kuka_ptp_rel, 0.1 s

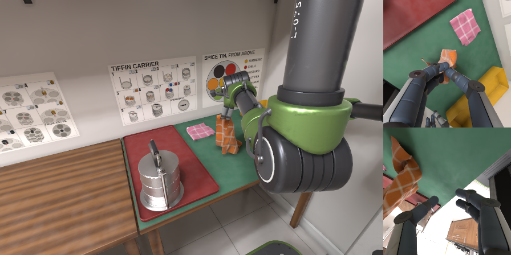R joints 14 -28 101 73 -61 109, 330 -110 119, 10 55 -83, -80 -45 -39, 32, tips 0 -25 145, 12 24 147, -12 24 147. L joints -21 -16 114 14 -38 151, 477 60 217, 39 -7 -92, 70 -62 34, 0, tips 0 4 146, 12 -4 146, -12 -5 148. Torso joints 797. Base. Camera -114 466 570, 80 -33 -50, -40 -92 -4

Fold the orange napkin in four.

L: PTP_REL {A1 -1.18, A2 -0.16, A3 -0.10, A4 -2.61, A5 -0.18, A6 -0.40}
L: GRIP(0.6)
